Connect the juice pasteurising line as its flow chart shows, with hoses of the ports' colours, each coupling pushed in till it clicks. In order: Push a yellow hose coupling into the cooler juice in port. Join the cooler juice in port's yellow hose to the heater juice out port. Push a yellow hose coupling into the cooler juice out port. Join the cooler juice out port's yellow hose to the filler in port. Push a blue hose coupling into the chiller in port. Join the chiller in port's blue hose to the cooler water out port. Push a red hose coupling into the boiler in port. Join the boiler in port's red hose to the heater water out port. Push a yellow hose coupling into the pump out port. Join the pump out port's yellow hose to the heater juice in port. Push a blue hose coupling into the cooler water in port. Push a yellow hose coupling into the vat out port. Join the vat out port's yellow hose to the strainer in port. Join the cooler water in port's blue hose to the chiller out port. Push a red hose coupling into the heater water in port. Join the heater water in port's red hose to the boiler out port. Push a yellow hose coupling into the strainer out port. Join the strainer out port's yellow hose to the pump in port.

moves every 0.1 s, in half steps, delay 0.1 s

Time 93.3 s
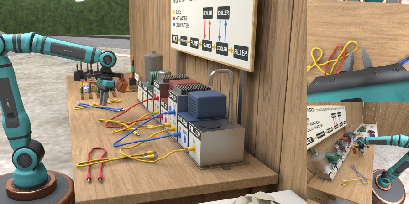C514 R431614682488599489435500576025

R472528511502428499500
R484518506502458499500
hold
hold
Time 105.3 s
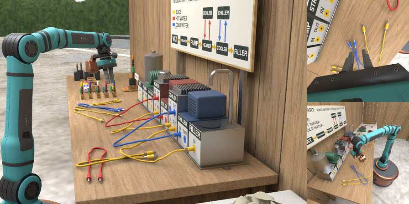C514 R440592719517598489446500416025

B497466500
B498475500
B499484500
B499493500
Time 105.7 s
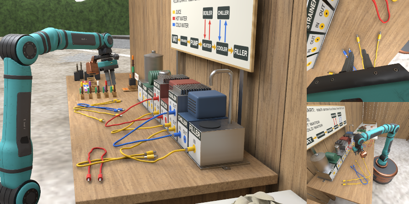C514 R443592707517598489446500416025

hold
hold
hold
hold
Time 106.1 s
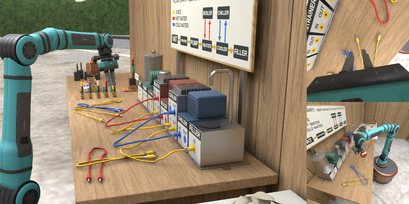C514 R443593707517598489446500416025

R499512498501500498493
R496534501499500498500
R493568504495500495500
R490596507494500492500
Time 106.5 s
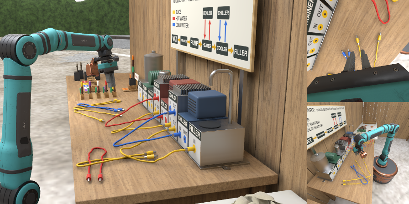C514 R443597708518598488446500416018

R490616507493500490500
R490620507495500488500
R490600506496500491500
R491574504498500493500
